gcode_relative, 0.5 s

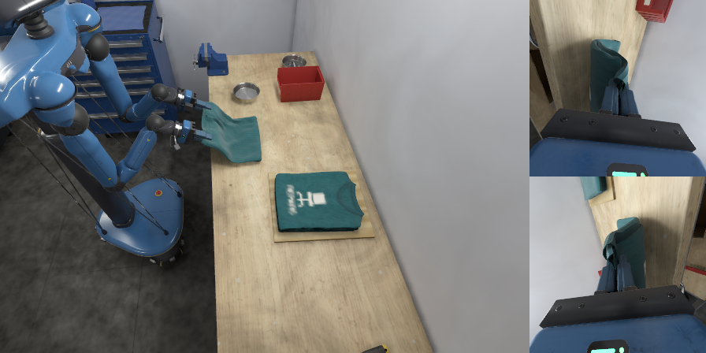R 504 -106 1028, 89 -2 -46, -46 1 -89, 8. L 510 88 1028, 89 -3 -46, 46 -2 89, 8. Base. Camera 597 -1021 1991, 10 57 -81, 99 -14 3

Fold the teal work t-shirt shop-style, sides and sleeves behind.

T1 G91 G1 X10.9 Y0.1 Z10.8 A0.0 B2.4 C0.0 S4.4
T2 G91 G1 X10.5 Y-0.6 Z11.8 A0.0 B1.9 C0.0 S4.1
